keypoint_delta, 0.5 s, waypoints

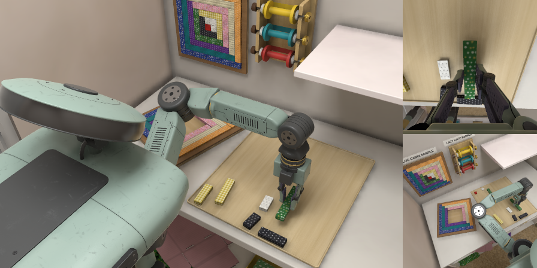R 194 874 771, 1 100 0, 85 -1 -53, 24. Base. Camera 939, -4 63 78, 100 6 0

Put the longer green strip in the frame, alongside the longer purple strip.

R373497640502499485495500523 B500500500
